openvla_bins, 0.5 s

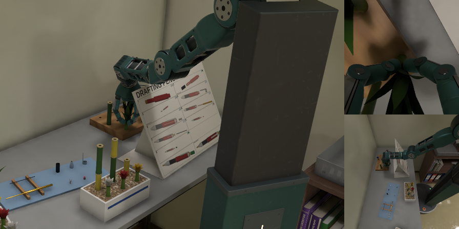R -163 20 2059, -10 90 43, -20 41 -89, 7, tips 0 -11 152, 10 6 152, -11 6 152. Base. Camera 988, 10 -90 -43

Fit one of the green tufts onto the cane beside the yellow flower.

130 108 118 128 128 128 0 128 128 128 128 128 128 128 128 128 128 128 128
